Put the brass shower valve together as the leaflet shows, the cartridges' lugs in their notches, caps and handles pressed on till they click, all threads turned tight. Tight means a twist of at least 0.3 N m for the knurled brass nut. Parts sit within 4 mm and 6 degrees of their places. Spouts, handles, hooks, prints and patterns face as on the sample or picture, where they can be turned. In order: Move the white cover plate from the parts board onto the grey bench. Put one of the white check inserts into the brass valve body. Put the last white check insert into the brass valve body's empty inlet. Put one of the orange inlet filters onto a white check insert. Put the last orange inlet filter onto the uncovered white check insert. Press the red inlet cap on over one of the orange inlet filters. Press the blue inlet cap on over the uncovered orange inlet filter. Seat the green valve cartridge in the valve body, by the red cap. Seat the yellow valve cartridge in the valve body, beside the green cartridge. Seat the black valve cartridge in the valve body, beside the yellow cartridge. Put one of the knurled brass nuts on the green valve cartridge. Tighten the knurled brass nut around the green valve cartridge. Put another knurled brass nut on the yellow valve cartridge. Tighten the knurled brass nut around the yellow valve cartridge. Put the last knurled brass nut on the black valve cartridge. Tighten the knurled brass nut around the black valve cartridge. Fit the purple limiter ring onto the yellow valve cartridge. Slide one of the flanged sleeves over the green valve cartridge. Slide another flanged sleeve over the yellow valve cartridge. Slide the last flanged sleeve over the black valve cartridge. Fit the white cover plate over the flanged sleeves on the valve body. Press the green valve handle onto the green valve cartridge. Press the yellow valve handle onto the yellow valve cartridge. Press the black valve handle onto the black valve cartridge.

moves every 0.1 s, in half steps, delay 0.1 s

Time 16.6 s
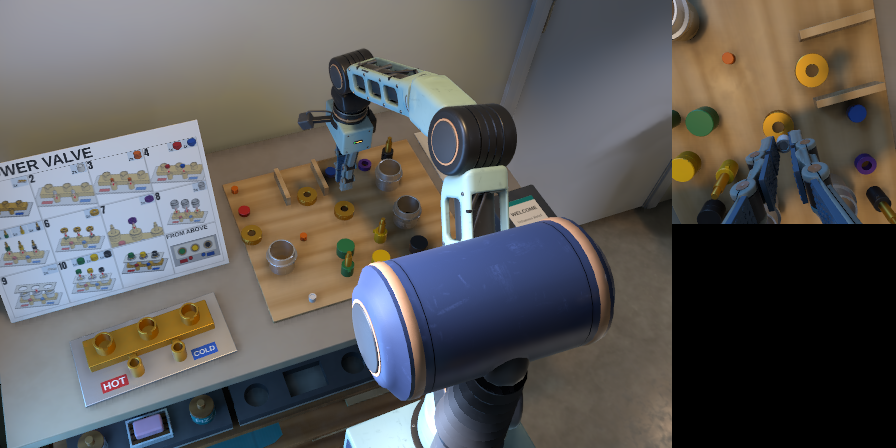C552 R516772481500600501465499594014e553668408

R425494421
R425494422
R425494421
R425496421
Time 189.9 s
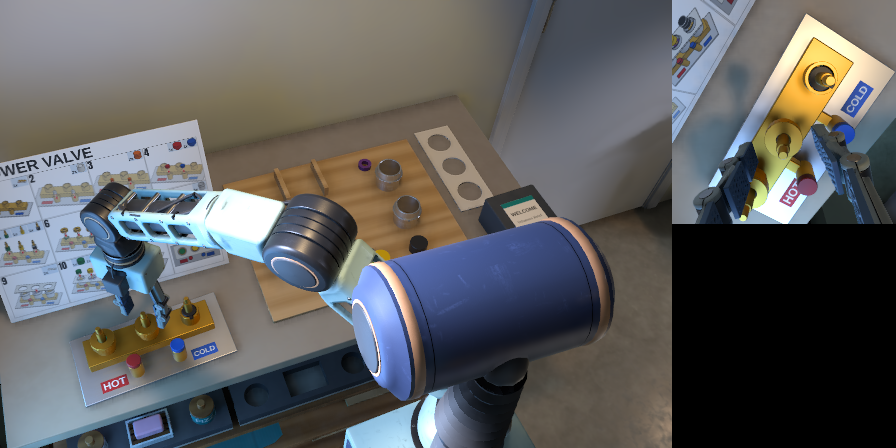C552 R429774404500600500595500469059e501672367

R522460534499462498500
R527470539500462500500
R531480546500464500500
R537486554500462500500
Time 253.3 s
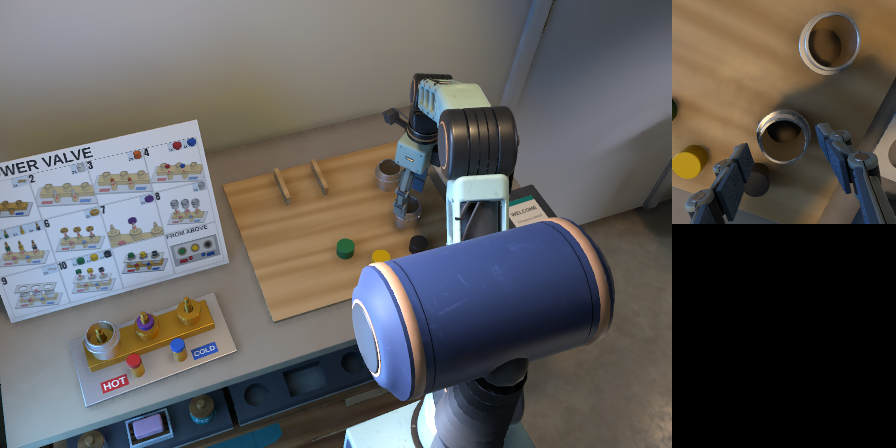C552 R553779477500600500553500585068e553663402

R500520500
R500510500
hold
hold
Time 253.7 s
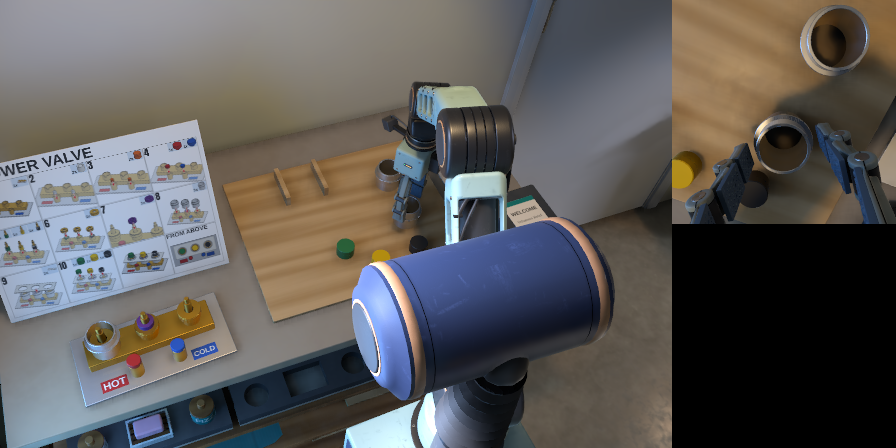C552 R553783477500600500553500585068e553665404

R500500500500498500477
hold
hold
hold
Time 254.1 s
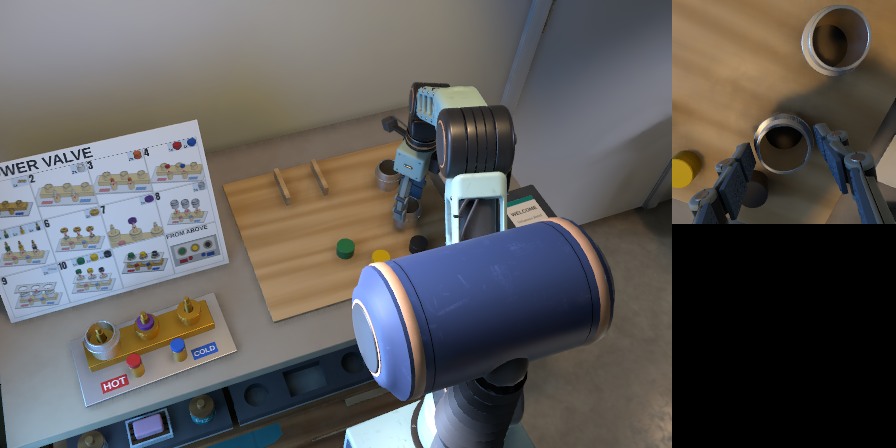C552 R553783477500600500552500586059e553665404

hold
hold
R500500500500500500493
R500500500500500500504
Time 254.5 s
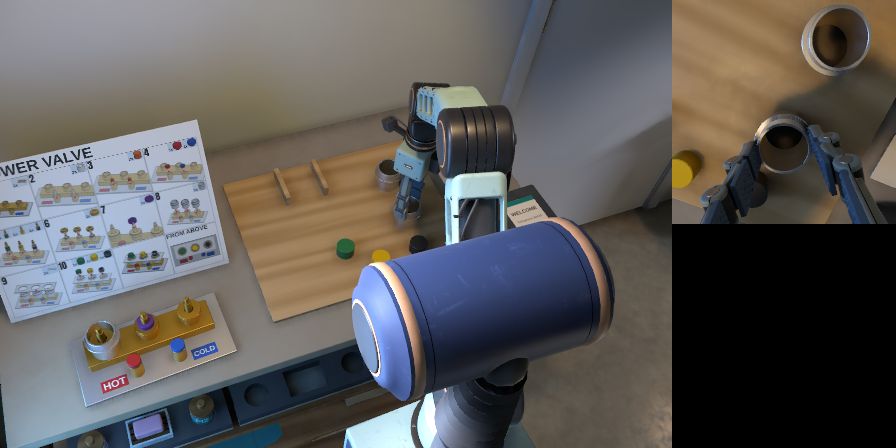C552 R553783477500600500552500585051e553665404

hold
hold
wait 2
R500484500
R497464497
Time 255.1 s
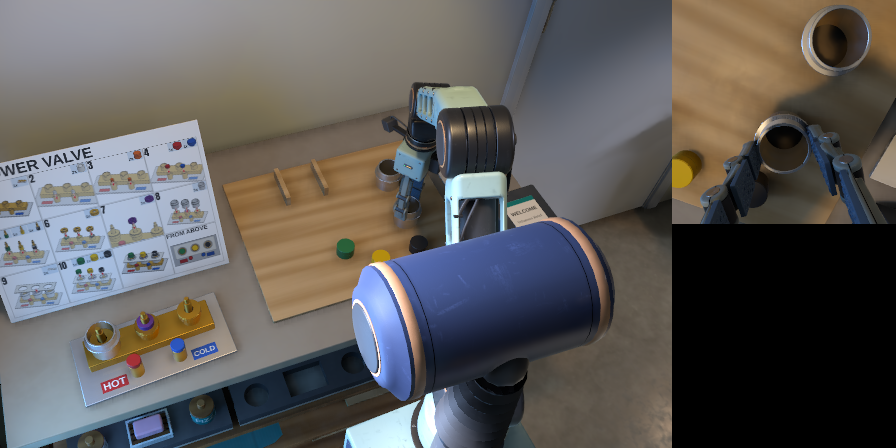C552 R553783477500600500552500586051e553665404

R477440486
R455430473
R431442459
R415462450
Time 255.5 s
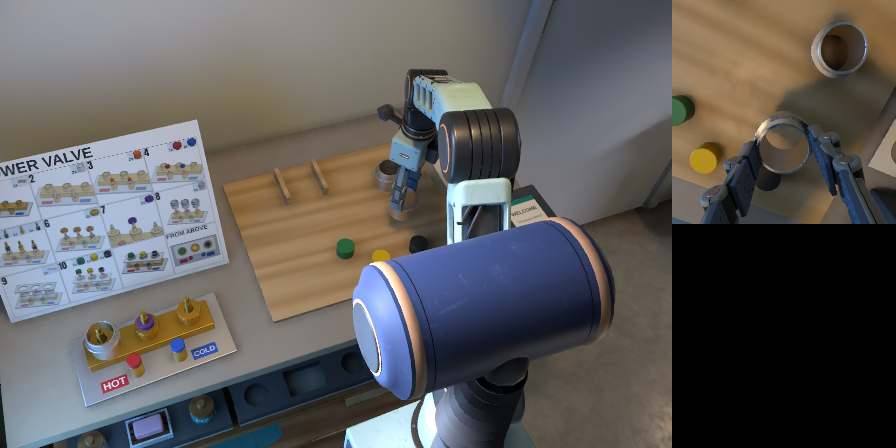C552 R548772474500600501552500585051e552660397

R408472444
R406472445
R409474446
R409474446
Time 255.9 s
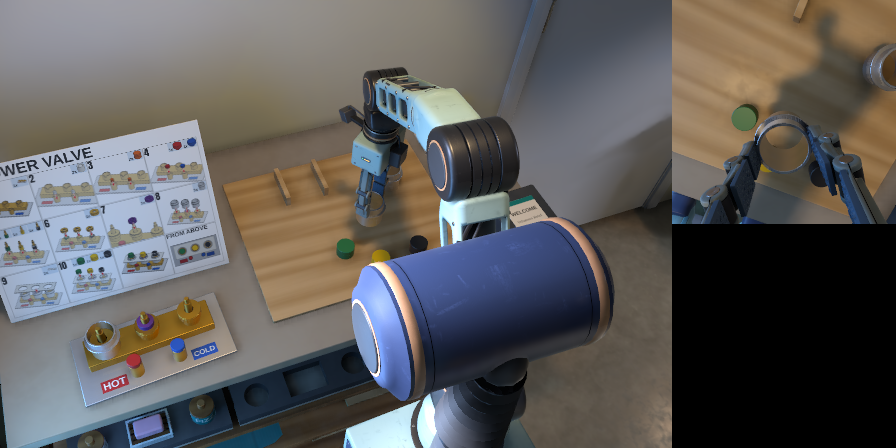C552 R529764463500600501552499585051e548655387

R408474444
R406476443
R406480443
R406482445
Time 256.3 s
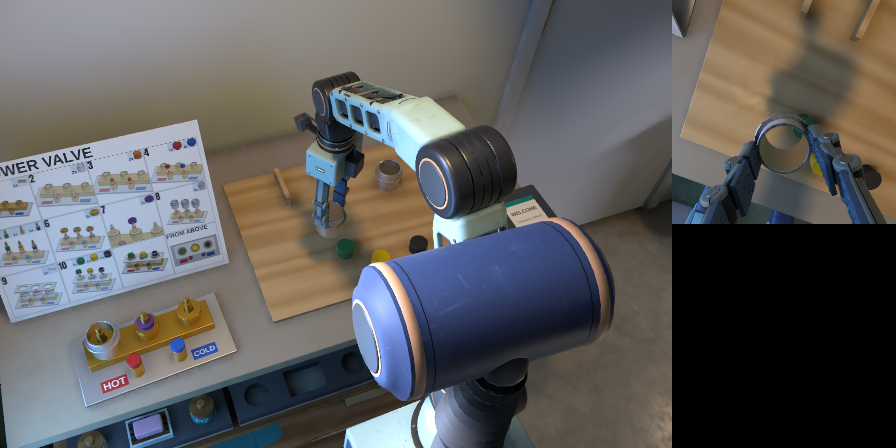C552 R508759451500600501552499585051e544652379

R406484445
R406488443
R406490443
R404492444
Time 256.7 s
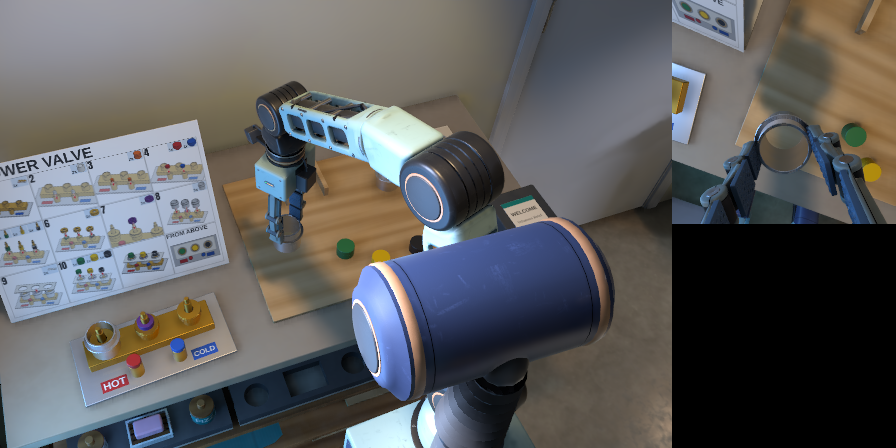C552 R488755439500600500552500585051e540652376

R403496442
R403500442
R403502442
R406502443
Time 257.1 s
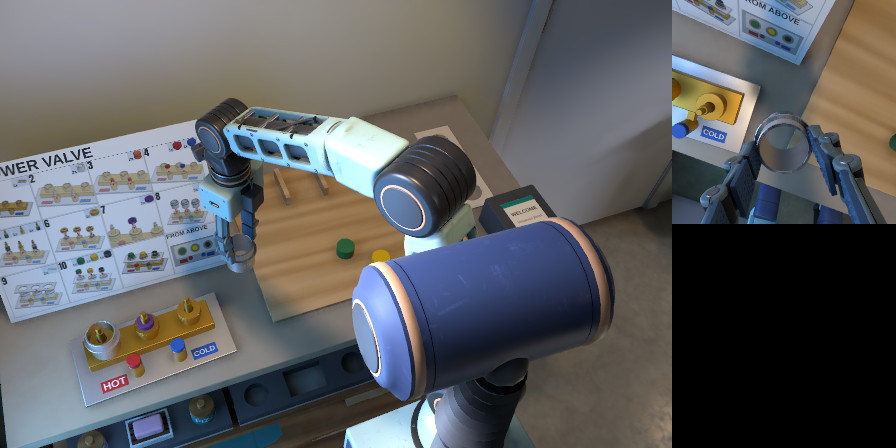C552 R467754427500600500552500585051e532655375

R406504443
R403506442
R406508443
R409512446
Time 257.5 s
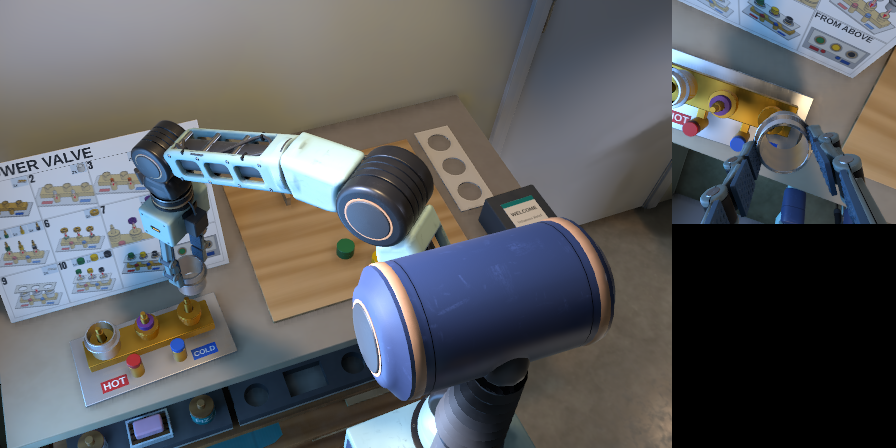C552 R446755414500600500552500585051e520660375

R422534452
R441560466
R469560482e465524495
R490544496
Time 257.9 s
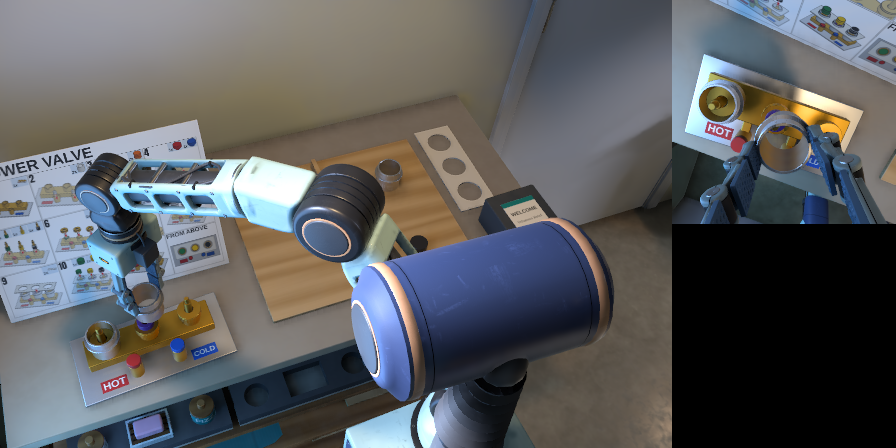C552 R429763404501600500552499585051e508668375

R500522500
hold
hold
hold
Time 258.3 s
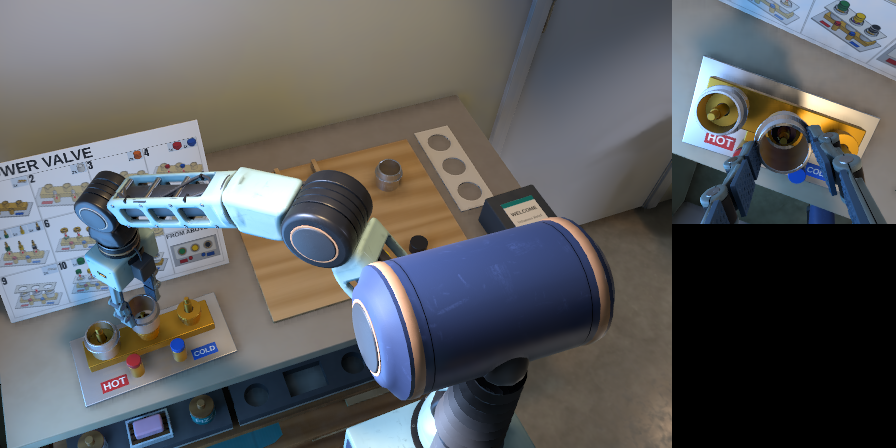C552 R428769404500600500552500585051e506670374

R500500500
R500502500
R499504498
R499506498
R500506500
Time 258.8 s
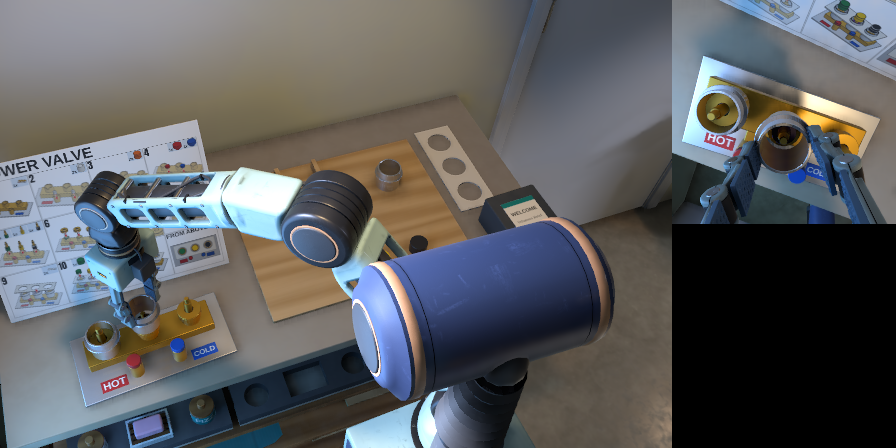C552 R428769403500600500552500585051e506670374

R500506500
R500508500
R500508500
R500508500
